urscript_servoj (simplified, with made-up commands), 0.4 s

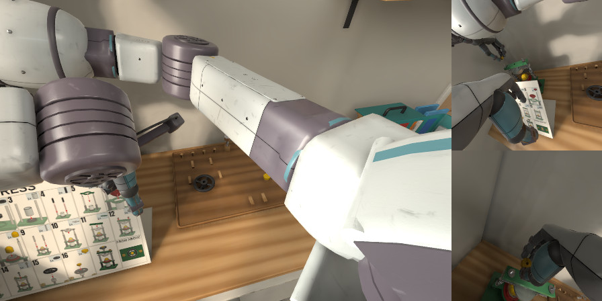R joints 115 24 -78 81 50 -104 89, 886 -87 348, 0 0 -100, 75 -66 -1, 21, tips 22 37 153, 34 78 154, 8 78 154. L joints 133 15 -98 130 67 -92 116, 500 -132 297, 0 0 -100, -100 1 0, 46, tips 21 -12 153, 21 -103 155, 8 -54 93. Torso joints 454. Base. Head -52 42. Camera 181 -65 639, 46 -59 -66, -79 -62 0
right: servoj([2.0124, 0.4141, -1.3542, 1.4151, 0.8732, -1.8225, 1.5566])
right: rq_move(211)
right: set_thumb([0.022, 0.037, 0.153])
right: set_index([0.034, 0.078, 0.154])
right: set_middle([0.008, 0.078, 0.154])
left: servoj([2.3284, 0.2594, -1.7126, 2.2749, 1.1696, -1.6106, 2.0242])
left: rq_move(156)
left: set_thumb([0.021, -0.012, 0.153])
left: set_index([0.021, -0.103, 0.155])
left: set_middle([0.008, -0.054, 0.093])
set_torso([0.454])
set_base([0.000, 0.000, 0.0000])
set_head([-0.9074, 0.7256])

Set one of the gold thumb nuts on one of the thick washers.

right: servoj([1.9881, 0.3951, -1.3698, 1.4174, 0.8541, -1.7997, 1.5819])
right: rq_move(242)
right: set_thumb([0.022, 0.049, 0.149])
right: set_index([0.033, 0.072, 0.153])
right: set_middle([0.009, 0.071, 0.152])
left: servoj([2.3296, 0.2609, -1.7110, 2.2770, 1.1701, -1.6108, 2.0248])
left: rq_move(157)
left: set_thumb([0.022, -0.012, 0.153])
left: set_middle([0.008, -0.054, 0.092])
set_torso([0.453])
set_base([0.000, 0.000, -0.0003])
